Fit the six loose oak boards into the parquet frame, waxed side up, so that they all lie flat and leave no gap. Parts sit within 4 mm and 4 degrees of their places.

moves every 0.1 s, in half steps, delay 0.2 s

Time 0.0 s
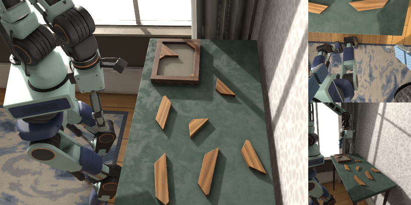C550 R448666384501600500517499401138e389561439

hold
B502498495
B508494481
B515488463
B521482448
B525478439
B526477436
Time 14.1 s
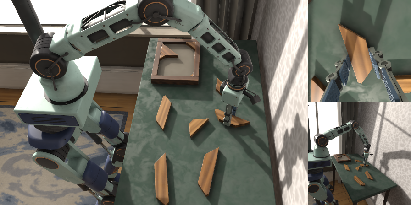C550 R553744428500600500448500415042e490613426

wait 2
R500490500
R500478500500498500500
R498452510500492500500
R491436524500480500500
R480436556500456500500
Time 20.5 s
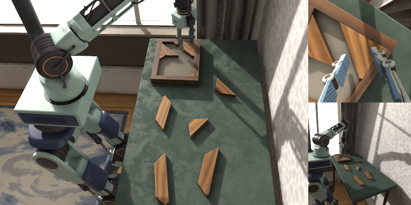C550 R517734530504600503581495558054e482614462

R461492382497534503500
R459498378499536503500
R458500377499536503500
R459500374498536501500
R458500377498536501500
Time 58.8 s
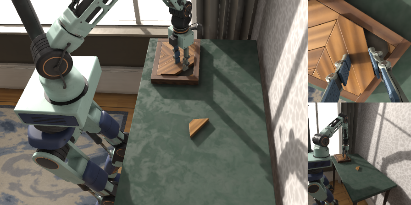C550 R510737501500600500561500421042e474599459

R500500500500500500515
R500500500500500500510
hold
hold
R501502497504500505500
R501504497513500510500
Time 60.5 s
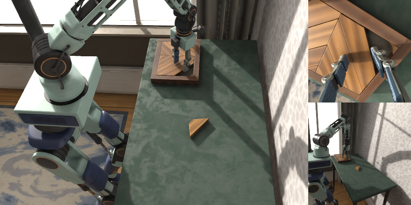C550 R510737501494600507561509421060e478601452

R503468471488534492500
R506472447489556494500e468464503
R506484432493574499500e478470490
R509494420496584500500
R508498423498588501500
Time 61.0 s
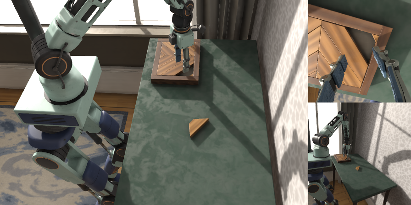C550 R511731490500600501524501403060e471592453

R508500423498588501500
R510500417498590501500
R507500421498588501500
R507500419497590499500
R509500418497590499500
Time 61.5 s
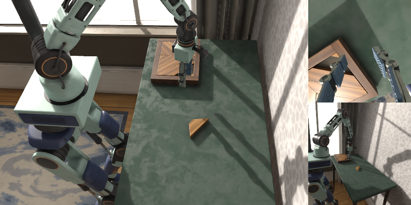C550 R513730469499600500444500417060e468588449

R507500421500588500500
R509500420500590500500
R507500421498588501500
R509500420498590501500
R508502423498586501500
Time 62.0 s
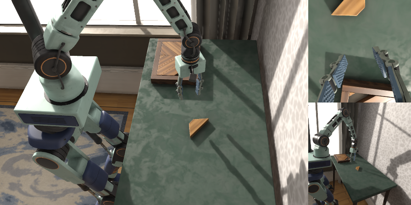C550 R516730447500600500401500488060e468587445

R509506420498588501500
R507514425497582499500
R505530439497566499500
R503540457500548500500
R505534476500526500500
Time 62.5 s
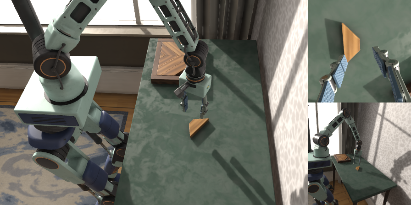C550 R518733428500600500417500556060e471589442

R502522490497510499500
hold
R498502501500500500500
hold
hold
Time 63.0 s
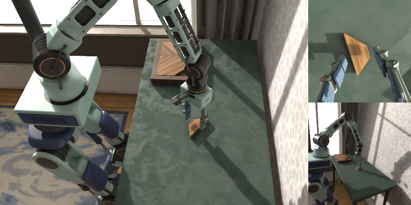C550 R518739424500600500429500570060e476594441

R501508502
R503514501
R503518501
R501518502
R500512500
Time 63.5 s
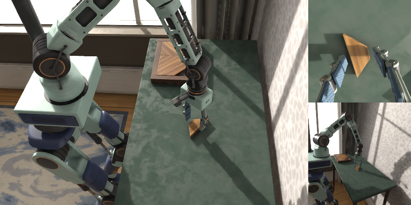C550 R519742424500600500429500570060e478596440

R500506500
hold
hold
R500500500500500500476
hold
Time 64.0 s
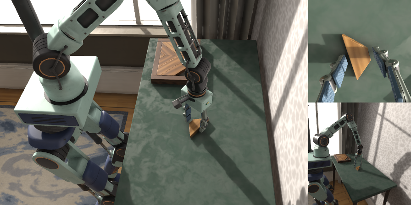C550 R519743424500600500428500570060e479597440

hold
hold
hold
hold
hold
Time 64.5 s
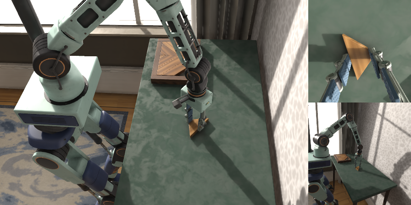C550 R519743424500600500428500570042e479597440

R500500500500500500490
hold
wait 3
R500492500
R501478502500498500500
R501454506500492500500
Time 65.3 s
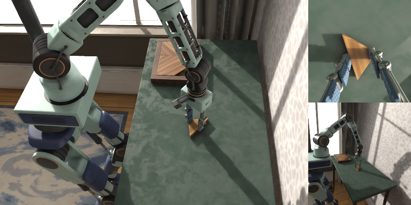C550 R519743424500600500428500570042e479597440

R499436513500482500500e460456504
R498440531500460500500e460458504
R498456551500436500500
R500478565501420502500
R498494572501410502500
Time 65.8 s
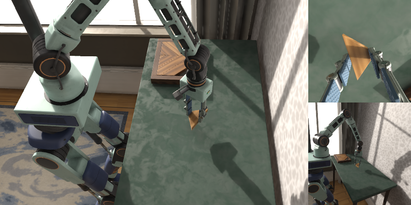C550 R518730429501600500415500552042e470587442

R499500574500406500500
R499500574502408499500
R499500574502408499500
R498500572503406501500
R496500573503408501500
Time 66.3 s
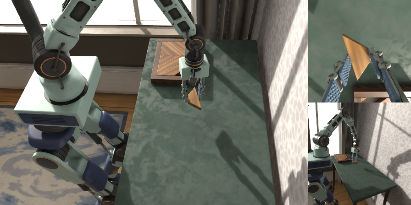C550 R518729447500600499402500478042e468586444

R496500573502408499500
R498500577502406499500
R499500574502406499500
R499500574503406501500
R497500575503406501500
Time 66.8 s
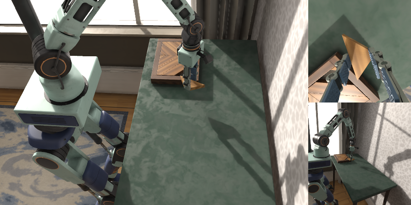C550 R517729469500600500463500407042e470589447

R498502572502410499500
R499508568502412499500
R499516555502430499500
R498522540502450499500
R499518524502472499500
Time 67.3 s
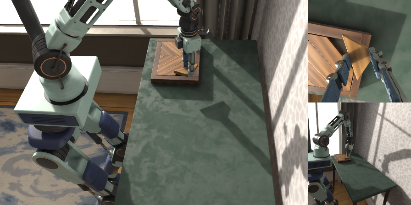C550 R517730488500600500545500411042e474595450

R499510509500490500500
R499504503500498500500
hold
hold
hold
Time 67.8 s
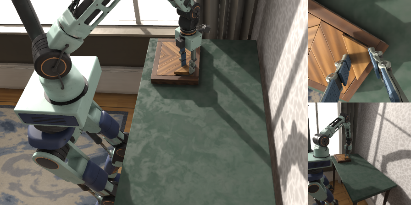C550 R517733492500600500561500421042e476597452

R500502500
R502506499
R502506499
R500506500
R500506500
R500506500
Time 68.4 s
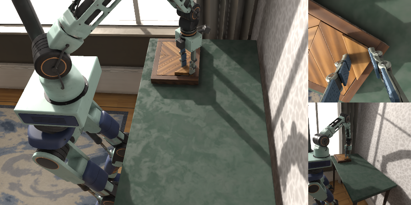C550 R517734492500600500561500420042e476598452

R500508500
R500512500
R500510500
R500506500
hold
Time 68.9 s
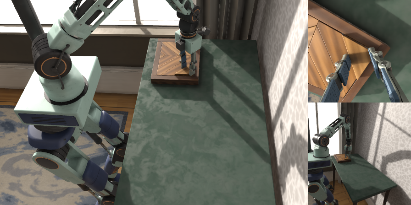C550 R517737492500600500561500420042e477599453

hold
hold
R500500500500500500515
R500500500500500500510
hold
hold
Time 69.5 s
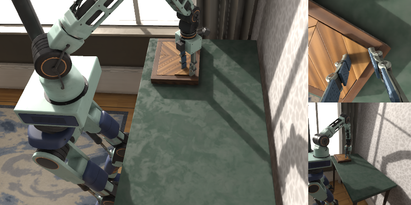C550 R517737492500600500561500420044e477600453

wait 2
R500492500500500500508
R500478500
R500444500
R500414500e470452471
R500390500e462444466
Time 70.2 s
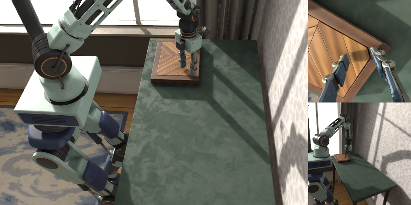C550 R517735492500600500561500420052e476598452

R501386497498500501500
R500404500
R501438502
R501470502
R500490500
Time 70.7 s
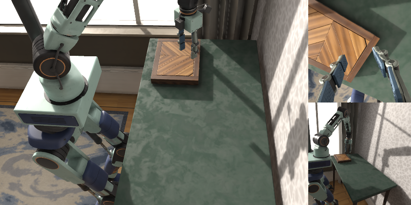C550 R516709492501600500561500421060e466585445

hold
hold
hold
hold
hold
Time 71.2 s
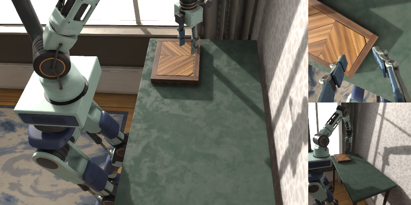C550 R517705492500600500561500420060e465583444

hold
hold
hold
hold
hold
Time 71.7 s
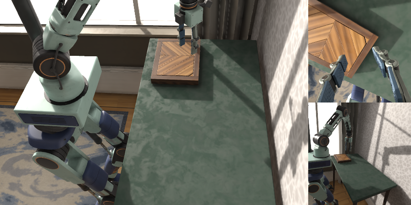C550 R517705492500600500561500420060e465583444

done
